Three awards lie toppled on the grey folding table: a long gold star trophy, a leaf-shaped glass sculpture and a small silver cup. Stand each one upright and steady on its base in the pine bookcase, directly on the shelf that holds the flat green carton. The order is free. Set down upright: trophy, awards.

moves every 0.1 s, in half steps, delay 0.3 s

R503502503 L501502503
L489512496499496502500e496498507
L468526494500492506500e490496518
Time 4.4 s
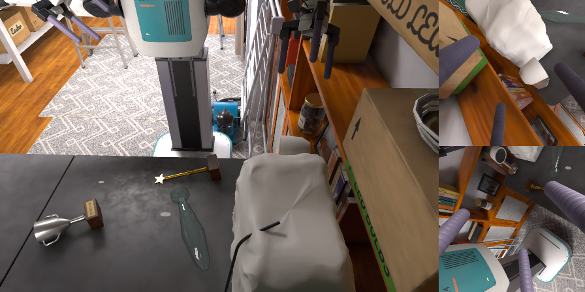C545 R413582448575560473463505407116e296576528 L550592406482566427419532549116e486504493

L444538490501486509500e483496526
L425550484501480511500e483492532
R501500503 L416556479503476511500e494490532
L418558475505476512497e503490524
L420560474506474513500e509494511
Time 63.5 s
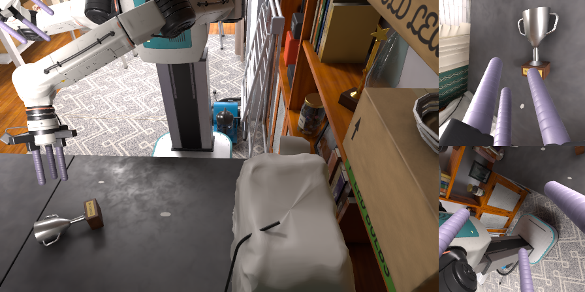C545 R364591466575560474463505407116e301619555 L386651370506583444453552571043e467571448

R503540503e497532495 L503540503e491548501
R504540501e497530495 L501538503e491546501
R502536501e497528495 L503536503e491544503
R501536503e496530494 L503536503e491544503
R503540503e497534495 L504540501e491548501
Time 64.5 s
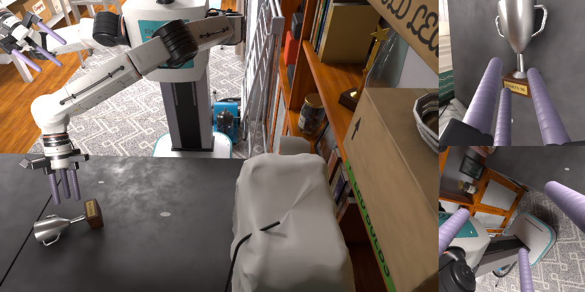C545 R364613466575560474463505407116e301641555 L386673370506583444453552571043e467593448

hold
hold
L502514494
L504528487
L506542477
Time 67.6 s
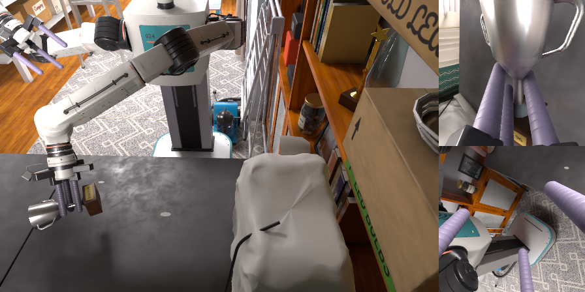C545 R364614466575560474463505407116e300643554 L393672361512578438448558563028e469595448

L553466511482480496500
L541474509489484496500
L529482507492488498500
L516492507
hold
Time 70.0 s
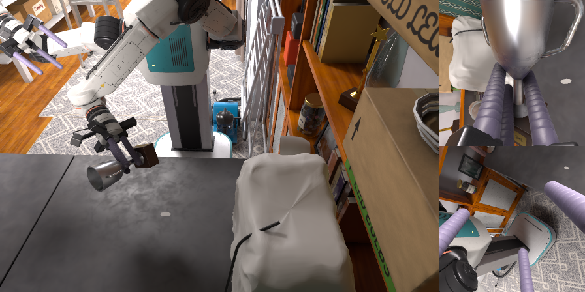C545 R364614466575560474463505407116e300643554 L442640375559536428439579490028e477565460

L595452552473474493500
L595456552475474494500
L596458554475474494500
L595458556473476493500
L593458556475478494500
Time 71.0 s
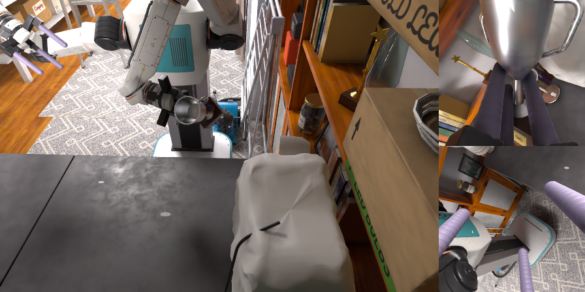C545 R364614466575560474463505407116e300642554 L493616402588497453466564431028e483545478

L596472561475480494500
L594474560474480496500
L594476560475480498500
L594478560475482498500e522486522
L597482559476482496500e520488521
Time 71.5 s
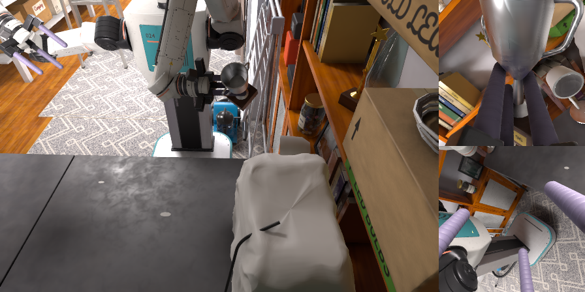C545 R364614466575560474463505407116e300643554 L519607418595484473483546413028e488539485

L597484559475482498500
L597486557475482500500
L598492555475482500500
L598494555475482500500
L599498551473482500500
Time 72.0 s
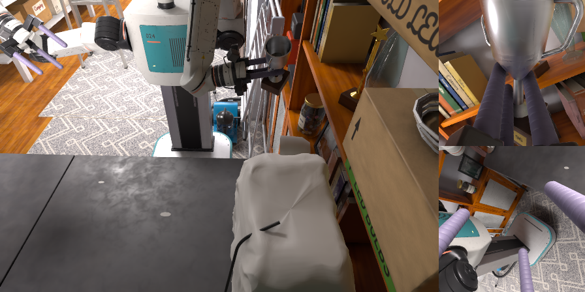C545 R364614466575560474463505407116e300643554 L545601434598479494499524403028e498535491

L602502550472482501500
L603508544472482503500
L601514539471482505500
L591518530475484507500
L577518521481488506500
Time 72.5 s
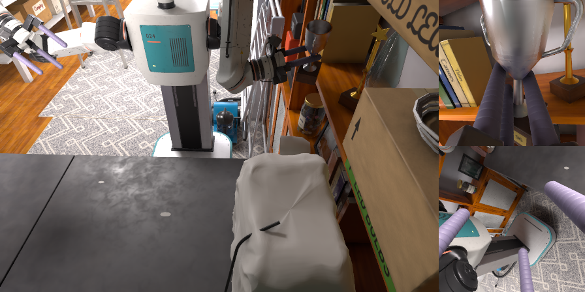C545 R364614466575560473463505407116e300643554 L572600447597481516516499401028e515533494

R501502503 L560516511489494503500
L542516505
L525518502
L512520502
L506518502499500502500
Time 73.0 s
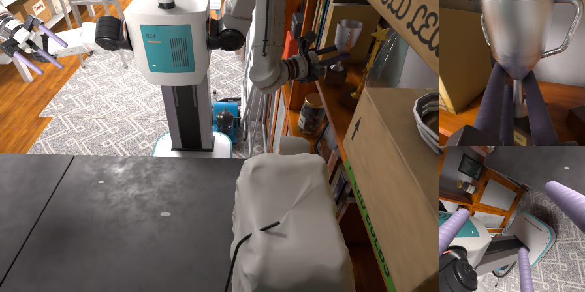C545 R364614466575560473463505407116e300643554 L593605453595489530528482406028e534536497

L504514501
hold
hold
hold
L501502503500500500511
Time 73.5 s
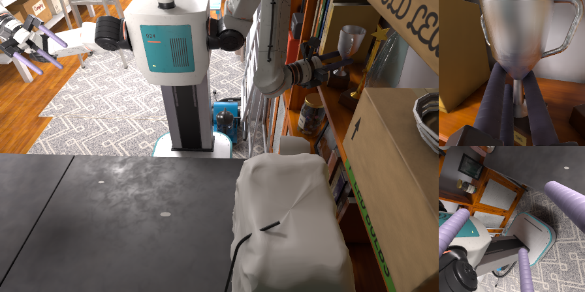C545 R364614466575560474463505407116e300643554 L595609453595490530528482406028e538538495

hold
hold
hold
hold
hold
L503502503
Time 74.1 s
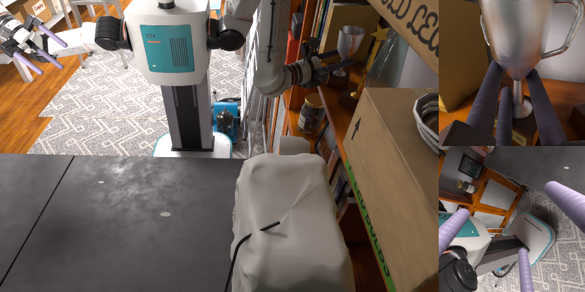C545 R364614466575560474463505407116e300643554 L595609453595490530528482405039e538538494

L502502507
L498502508
L492502504
L488502498
L486504498
L484504499
L480502502
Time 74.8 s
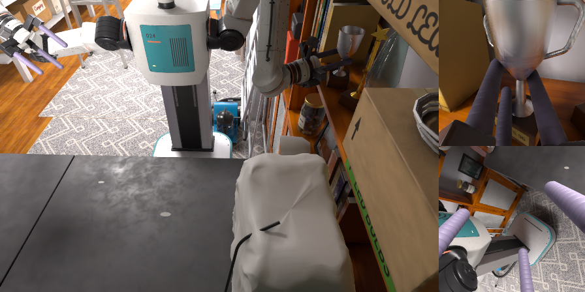C545 R364614466575560474463505407116e300643554 L594608454595490529527482405039e537538495

L475500500
L470502496
L463506490
L459508489
L469506492
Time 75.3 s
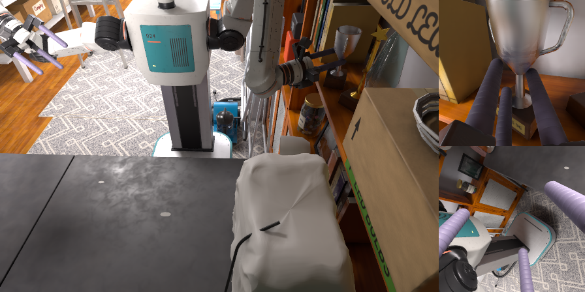C545 R364614466575560474463505407116e300643554 L588608453595490529527482405040e534537493

L486504498
hold
hold
hold
hold
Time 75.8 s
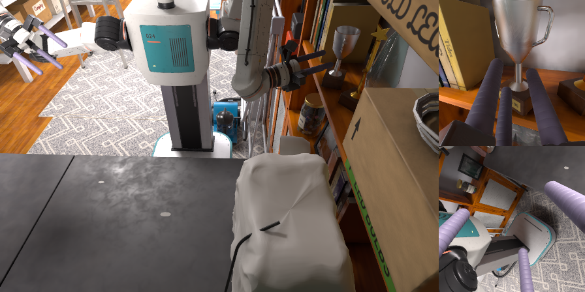C545 R364614466575560474463505407116e300643554 L579609450595490529527482405039e529538489

L477502494
L449502488500500500538
L439502488
L442502496500500500540
L456502500500500500540e452496493
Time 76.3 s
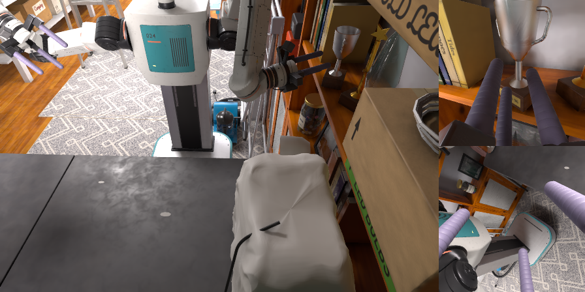C545 R364614466575560474463505407116e300643554 L575609449595490530527482405039e527538489

L472502501500500500540e458496495
L489504503498500499531e475498498
L499504502
hold
hold
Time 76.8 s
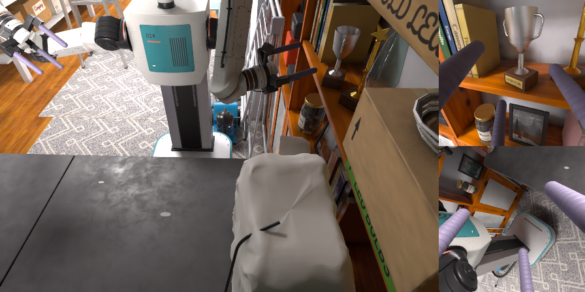C545 R364614466575560474463505407116e300643554 L562609448595489529527482405114e517537486

hold
hold
hold
hold
hold
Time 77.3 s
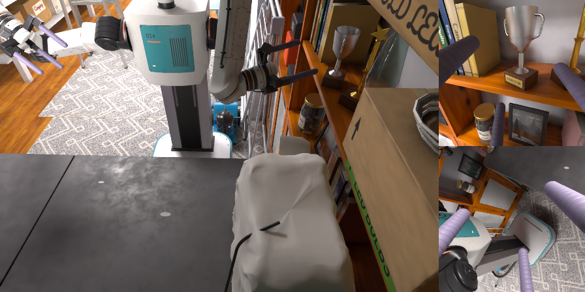C545 R364614466575560474463505407116e300643554 L562609448595489529527482405116e516537485

hold
hold
hold
hold
hold
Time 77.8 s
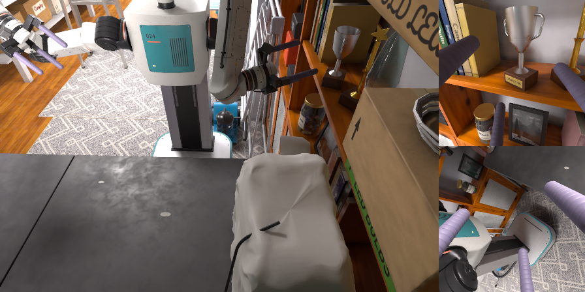C545 R364614466575560474463505407116e300643554 L562609447595489529527482405116e516537485

done
